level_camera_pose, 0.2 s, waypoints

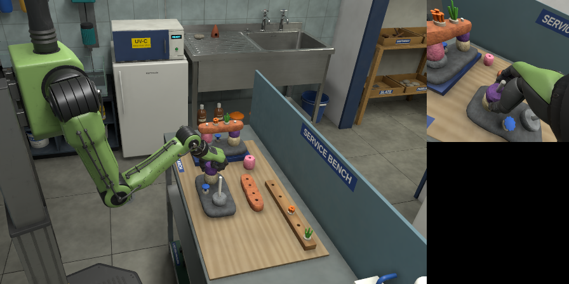R 28 806 1069, -6 97 23, 96 -1 28, 42, tips 16 17 124, 24 75 126, 6 74 125, -10 43 56. Base. Camera 1767, 2 54 84, 100 -4 0
R507701517494597523596499528042t500500500i500500500m500500500r500500500 B500500500

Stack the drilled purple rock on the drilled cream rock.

R507702517494597523596500528045t500498500i500502500m500502500r500499501
